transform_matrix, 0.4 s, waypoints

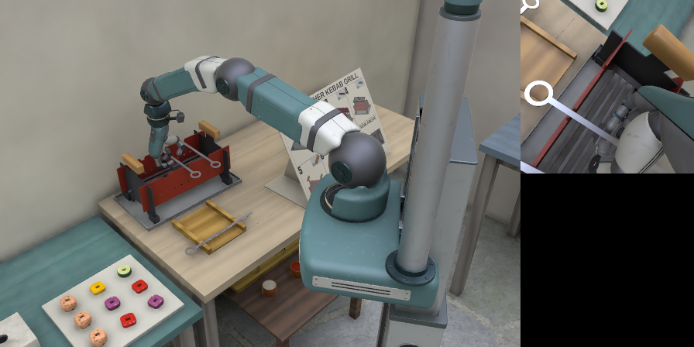R 605 -340 124, -41 -44 -80, 55 58 -60, 9, tips 17 30 107, 18 64 107, 7 43 74. Base. Camera 31 911 1042, 20 -79 -59, -97 -23 -2
matrix: -0.730 0.550 -0.406 0.605 0.684 0.580 -0.442 -0.340 -0.008 -0.600 -0.800 0.124; gripper: 0.009; thumb: 0.017 0.030 0.107; index: 0.018 0.064 0.107; middle: 0.007 0.043 0.074
base: 0.000 0.000 0.000

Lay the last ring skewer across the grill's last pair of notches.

matrix: -0.735 0.545 -0.403 0.606 0.678 0.585 -0.445 -0.335 -0.007 -0.600 -0.800 0.150; thumb: 0.017 0.029 0.106; middle: 0.007 0.044 0.073
